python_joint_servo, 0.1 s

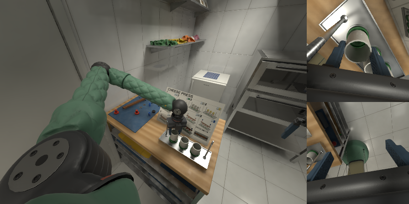R joints 92 53 -81 118 -84 98 -114, 670 -214 1200, 0 0 -100, 0 -100 0, 110. L joints 99 61 -115 134 -99 75 120, 546 251 996, 0 0 -100, 72 -69 0, 50. Torso joints 765. Base. Head 42 34. Camera 129 60 1542, 61 55 -57, 67 -74 -1
right.servo_j([1.611, 0.921, -1.418, 2.067, -1.466, 1.718, -1.986])
right.gripper.move(0.110)
left.servo_j([1.733, 1.063, -2.010, 2.335, -1.729, 1.301, 2.086])
left.gripper.move(0.050)
torso.move(0.765)
base.move(0.000, 0.000, 0.000)
head.move(0.733, 0.597)

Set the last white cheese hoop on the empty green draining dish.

right.servo_j([1.611, 0.921, -1.418, 2.067, -1.466, 1.718, -1.985])
left.servo_j([1.719, 1.062, -2.014, 2.333, -1.745, 1.293, 2.090])
left.gripper.move(0.047)
